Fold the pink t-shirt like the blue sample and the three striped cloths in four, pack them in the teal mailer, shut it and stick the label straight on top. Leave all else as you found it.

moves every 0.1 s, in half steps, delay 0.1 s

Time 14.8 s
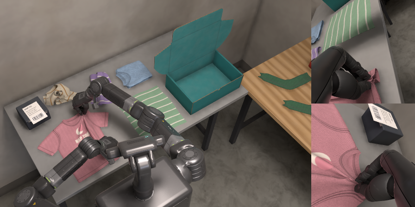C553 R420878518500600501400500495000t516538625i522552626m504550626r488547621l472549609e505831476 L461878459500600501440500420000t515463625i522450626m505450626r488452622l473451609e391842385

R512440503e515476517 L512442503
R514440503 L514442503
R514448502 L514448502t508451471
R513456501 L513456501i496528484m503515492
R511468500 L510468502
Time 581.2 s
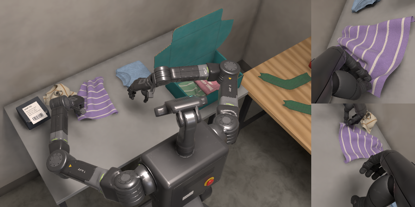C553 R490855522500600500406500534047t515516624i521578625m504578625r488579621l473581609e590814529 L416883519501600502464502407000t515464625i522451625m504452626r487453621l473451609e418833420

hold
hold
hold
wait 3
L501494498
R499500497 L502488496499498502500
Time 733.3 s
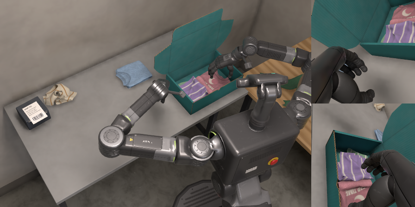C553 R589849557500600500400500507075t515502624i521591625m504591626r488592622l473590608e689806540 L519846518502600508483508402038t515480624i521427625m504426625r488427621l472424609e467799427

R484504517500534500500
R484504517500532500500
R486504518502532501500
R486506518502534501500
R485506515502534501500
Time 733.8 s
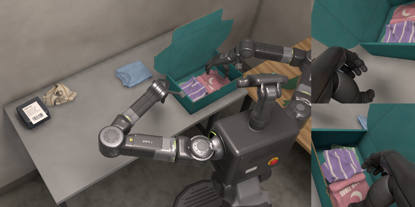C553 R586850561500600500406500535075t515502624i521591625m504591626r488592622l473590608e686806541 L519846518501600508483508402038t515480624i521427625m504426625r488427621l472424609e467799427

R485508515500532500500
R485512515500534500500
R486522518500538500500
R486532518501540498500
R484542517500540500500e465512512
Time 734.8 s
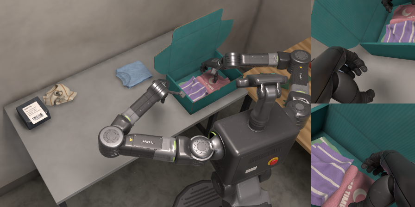C553 R579867569500600500440500580075t515502624i521591625m504591626r488592622l473590608e673814546 L519846518502600508483508402038t515480624i521427625m504426625r488427621l472424609e467799427

R500548500
R499544497
R499536497
R500530496e494510500
R498526495
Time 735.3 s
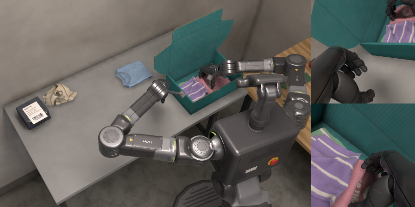C553 R578878569500600500442500581075t515502624i521591625m504591626r488592622l473590608e671819545 L519846518502600508483508402038t515480624i521427625m504426625r488427621l472424609e467799427

R498520495
R498516495
R497510497
R498506495
R498504495
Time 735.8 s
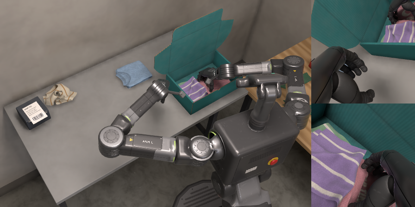C553 R577883569500600500442500581075t515502624i521591625m504591626r488592622l473590608e670821545 L519846518502600508483508402038t515480624i521427625m504426625r488427621l472424609e467799427

hold
Ri499501500
hold
Rm500501499
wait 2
R501500498501502498500i501500500
R501500498504502495500
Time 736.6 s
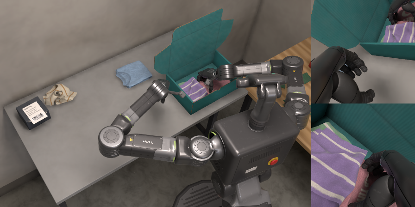C553 R577883568500600500442500581075t515502624i520592625m504592625r488592622l473590608e669821545 L519846518502600508483508402038t515480624i521427625m504426625r488427621l472424609e467799427

R497502497506500491500
R495502496509500489500m500500501
R494504493510500487500
R494502493509500489500
R492502493506500490500t501500500
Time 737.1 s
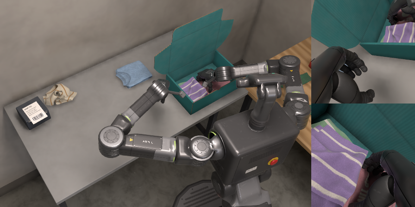C553 R576884568508599506442500582075t514502624i521592625m504592625r488592622l473590608e664821546 L519846518502600508483508402038t515480624i521427625m504426625r488427621l472424609e467799427

R492502493505500493500
R492502493
R496502494501500498500
Rt502500500
hold
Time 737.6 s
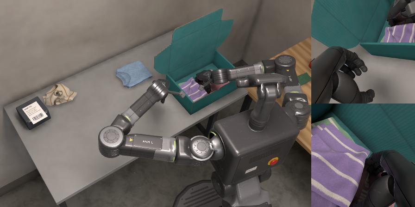C553 R574884567513599509443500582075t514502624i521592625m504592625r488592622l473590608e661821547 L519846518502600508483508402038t515480624i521427625m504426625r488427621l472424609e467799427

R501500498i500499500
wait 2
R501494498499498502500t501506500i500494500m500495500r500496500l500492501
R503488499497498503500t500511500i500489500m500489500r500490500
R506476502495500507500t501508500i500496500m500498499r500494500l500499501
R509462506494500510500t502527497i500486499m500493499r500494500l500499500
R511446505493500512500t504543489i500477497m500488498r500494500l500496500e532472500
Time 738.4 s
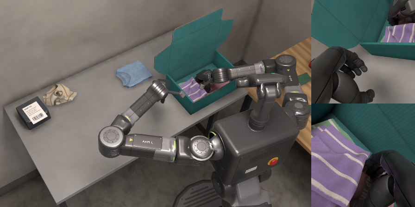C553 R575882567510599507442500582058t515512624i521584625m504585625r488584622l473586610e664820547 L519846518502600508483508402038t515480624i521427625m504426625r488427621l472424609e467799427

R512434503493498512500t504545484i500473495m500483498r500493500l500493500
R515424500494494510500t498482503i500507501m500500501r500498500l500499500
R517422496496490509500
R513444495498490506500
R509474495
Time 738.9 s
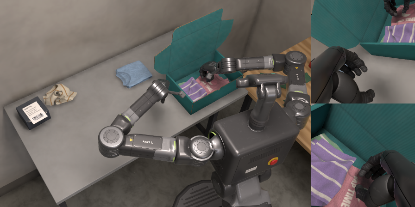C553 R577866567501600503438498579041t515521624i521577625m504578625r488579622l473581610e672812546 L519846518502600508483508402038t515480624i521427625m504426625r488427621l472424609e467799427

hold
hold
R502488496500498500500
R505476493499494502500
R508456486501488503500
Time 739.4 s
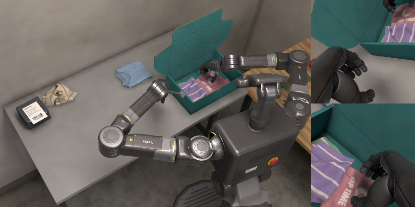C553 R578862566500600502436499577050t515515625i521579625m504579625r488579622l473581609e673811546 L519846518502600508483508402038t515480624i521427625m504426625r488427621l472424609e467799427

R512442477500482504500
R513436464502476505500
R516442455502472505500
R519452443504468506500
R522462436505466509500
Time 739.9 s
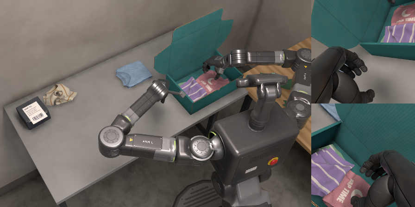C553 R580850559496600503424495565050t515515625i521579625m504579625r488579622l473581609e681806543 L519846518502600508483508402038t515480624i521427625m504426625r488427621l472424609e467799427

R520474435506470511500e547492480
R518484440505474509500
R514492454503482508500
R510496470500488504500
R504498484499494502500
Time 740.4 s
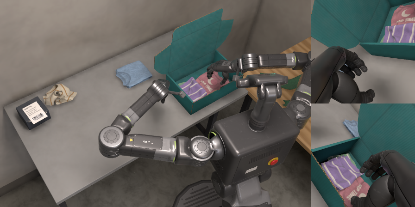C553 R584845545488599507412486546050t515515625i521579625m504579625r488579622l473581609e690806539 L519846518502600508483508402038t515480624i521427625m504426625r488427621l472424609e467799427

hold
hold
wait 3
R502500501
hold
hold
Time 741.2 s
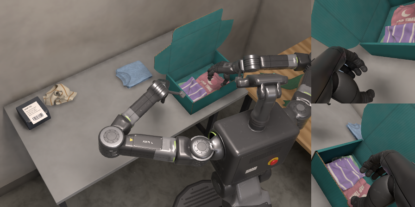C553 R584846544488599506412486545050t515515625i521579625m504579625r488579622l473581609e690806539 L519846518501600508483508402038t515480624i521427625m504426625r488427621l472424609e467799427

hold
R503498499
B502505502
B504512506
B507522510
B510531513
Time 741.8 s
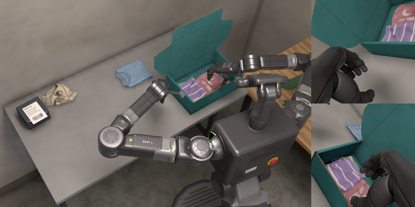C553 R581846544487599506411486544050t515515625i521579625m504579625r488579622l473581609e684806540 L516845517501600508484508402038t515480624i521427625m504426625r488427621l472424609e463799424

B513539517
B516546521
B517552523
B519558526
B520561528
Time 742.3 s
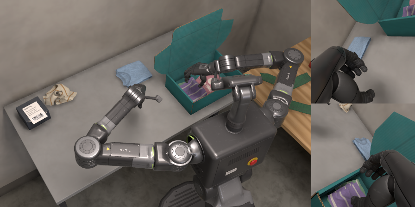C553 R543846539487599505408486536050t515515625i521579625m504579625r488579622l473581609e649806543 L481846507501600508493508401038t515480624i521427625m504426625r488427621l472424609e438799410

B521565529
B521566529
B521567530
R499498497 B521565529
B521563528
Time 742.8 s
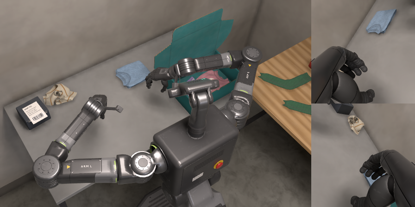C553 R500846528487599504405487527050t515515625i521579625m504579625r488579622l473581609e601806543 L441846490500600508502508400038t515480624i521427625m504426625r488427621l472424609e405799388

B519559527
B517554525
B516548521
B514543519
B511534515
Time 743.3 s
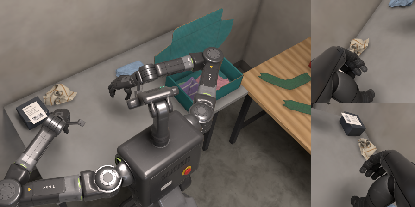C553 R459846513487599502402487517050t515515625i521579625m504579625r488579622l473581609e563806539 L404846470499600509512509401038t515480624i521427625m504426625r488427621l472424609e381799368

B509526512
B506517508
hold
hold
hold
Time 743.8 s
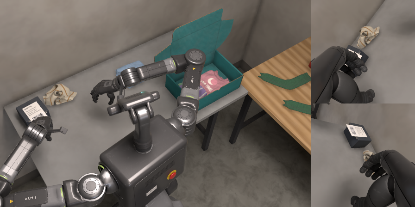C553 R449846509487599502402487515050t515515625i521579625m504579625r488579622l473581609e553806537 L395846464499600508515508401038t515480624i521427625m504426625r488427621l472424609e375799362

hold
hold
hold
hold
hold
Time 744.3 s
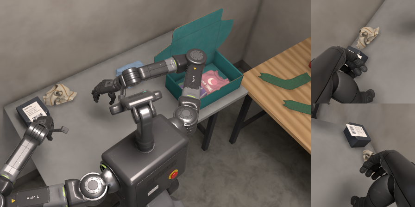C553 R449846509487599502402486515050t515515625i521579625m504579625r488579622l473581609e552806537 L396846464499600508515508401038t515480624i521427625m504426625r488427621l472424609e375799361

hold
R498500506499502502500
R489502511501506503500
R478506523500512504500
R467510534501516507500
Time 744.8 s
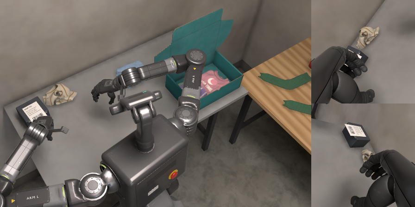C553 R448846511485599502403485517050t515515625i521579625m504579625r488579622l473581609e551807538 L396846464499600508515508401038t515480624i521427625m504426625r488427621l472424609e375799361

R452516548503524510500
R441522556504528512500
R434526562504530512500
R433530563505530513500e446528500
R433534563505530513500e441528497
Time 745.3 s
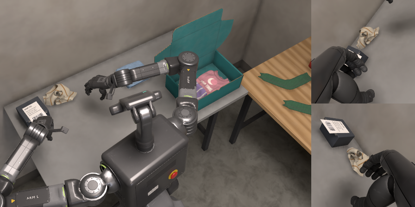C553 R435851524479597508410477537050t515515625i521579625m504579625r488579622l473581609e540813538 L396846464499600508515508401038t515480624i521427625m504426625r488427621l472424609e375799361

R432538561508530512500
R432540561506528511500
R433540559507526509500
R433546559507526509500
R434550555507524509500e431538478
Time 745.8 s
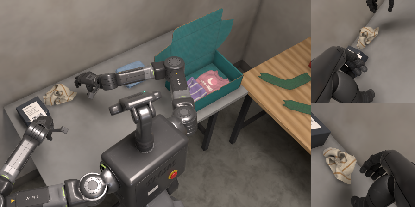C553 R418861540474595518423468555050t515514625i521579625m504579625r488579622l473581609e525822536 L396846464499600508515508401038t515480624i521427625m504426625r488427621l472424609e375799361

R436554552507522509500e433536475
R439552549508520507500
R449546540507516505500
R461538532505512504500
R474524522503508503500
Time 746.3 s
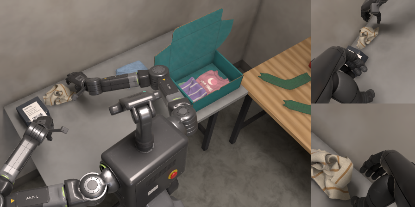C553 R403874552473592527435461565050t515514625i521579625m504579625r488579622l473581609e510830530 L396846464499600508515508401038t515480624i521427625m504426625r488427621l472424609e375799361

R486516514503506503500
R495504507
hold
hold
hold
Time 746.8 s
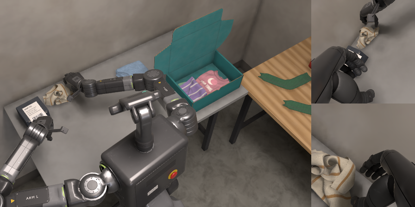C553 R400877555472591530437459566050t515514625i521579625m504579625r488579622l473581609e508831528 L396846464499600508515508401038t515480624i521427625m504426625r488427621l472424609e375799361

R499500502500504500500
R498502506500508500500
R495508511500516500500
R495514517500522500500
R494520515500522500500
R497522514500518500500
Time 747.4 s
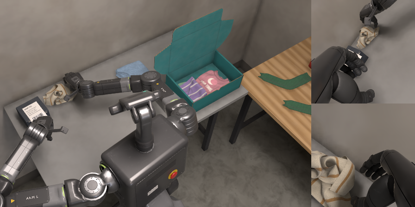C553 R399879557476591532445460573050t515514625i521579625m504579625r488579622l473581609e502834525 L396846464499600508515508401038t515480624i521427625m504426625r488427621l472424609e375799361

R499524508500512500500
R501522503
R504518502e493504495
R503512499499502502500
R506506500
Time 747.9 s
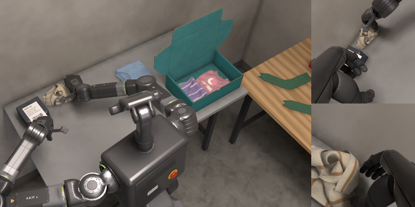C553 R398884559478591534451459577049t515515624i521579625m504579625r488579622l473581609e499835523 L396846464499600508515508401038t515480624i521427625m504426625r488427621l472424609e375799361

R512506498500500500500
R520504499t501497500
R531504498
R542504498t500495500
R548504494500498500500t499494500
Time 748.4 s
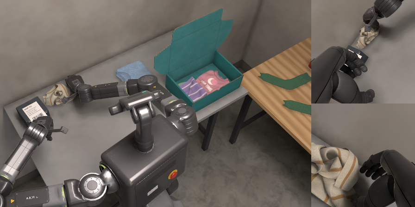C553 R403885558478591534451459577046t516518624i521579625m504579625r488579622l473581609e504836525 L396846464499600508515508401038t515480624i521427625m504426625r488427621l472424609e375799361

R552502493t499493500
R554504490t498493500
R555504488500498500500e548500520
R554504483t498494501e549498518
R554504483501498498500t498493501
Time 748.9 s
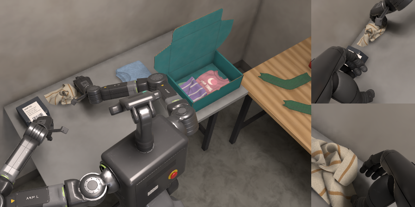C553 R414884555477591534450459576048t516516624i521579625m504579625r488579622l473581609e516836529 L396846464499600508515508401038t515480624i521427625m504426625r488427621l472424609e375799361

R553504481
R554506479499498497500t498493500
R553506476
R553506476498498499500
R551506475t499493500e543498507
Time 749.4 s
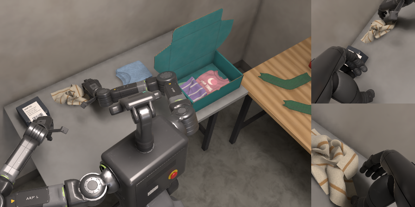C553 R426884550477592533449460576049t515515624i521579625m504579625r488579622l473581609e527837531 L396846464499600508515508401038t515480624i521427625m504426625r488427621l472424609e375799361

R549506475499496497500
R547506474t499492500
R540506475
R532506479
R524506484
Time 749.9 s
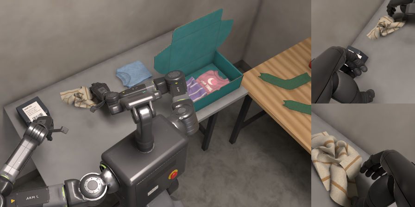C553 R435884544477592532447460575050t514514624i521579625m504579625r488579622l473581609e535837532 L396846464499600508515508401038t515480624i521427625m504426625r488427621l472424609e375799361

R517506490t500493501
hold
hold
hold
R505508498 L501498507t500506500i500493500m500494500r500493500l500494500
L502500516502500501500
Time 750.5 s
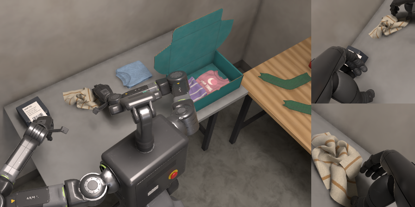C553 R437884543477592532447461575049t515515625i521579625m504579625r488579622l473581609e536837532 L396846464499600508515508401038t515480624i521427625m504426625r488427621l472424609e375799362

R508508497500498500500 L505502530504500502500i500495500
R511506494t500492500 L508504544506502500500
R514506493 L509506562508502501500
R515506491t500492499 L508508575512502503500
R517506490501498498500 L509512584512502503500
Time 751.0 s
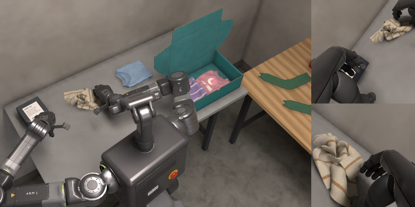C553 R438884542477592532447461575050t515514625i521579625m504579625r488579622l473581609e538837532 L397847475498599513513513402050t515486624i521421625m504421625r488420621l472419609e373799372

R518506488 L509514588513504501500
R518506488500496500500 L511516589513504501500
R521506487e516496502 L509516588512504503500e499514575
R521506485500496500500t499494501 L508520587512504503500e504516575
R521504487 L506520587512504503500e507520572
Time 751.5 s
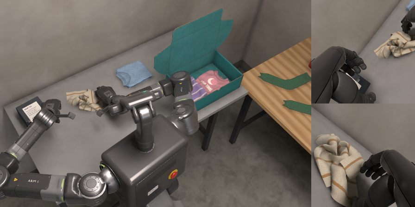C553 R441884539476592531445461574050t515514624i521579625m504579625r488579622l473581609e541836532 L399851497498598522510522403050t515486624i521421625m504421625r488420621l472419609e373803391

R521504485501496498500 L505524584510504502500e511526574
R521506485499496497500t499494500 L504524586510504502500e514526573
R522506483 L505528584510504502500e517528570
R522506483498496499500 L505530584511504500500
R525504482500494500500 L503534583509504499500
